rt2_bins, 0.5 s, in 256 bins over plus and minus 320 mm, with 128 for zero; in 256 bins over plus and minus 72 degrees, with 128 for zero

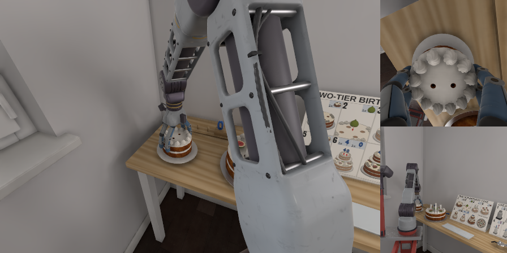R 837 -31 71, 0 0 -100, 40 -92 0, 112, tips 18 -66 148, 18 62 149, -18 64 148, -18 -65 148. Base. Head -26 34. Camera 323 152 507, 74 -36 -57, -43 -90 0

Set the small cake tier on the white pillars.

0 128 128 130 128 128 128 76 128 128 128 128 128 128 128 128 128 128 128 128 128 128 128 128 128
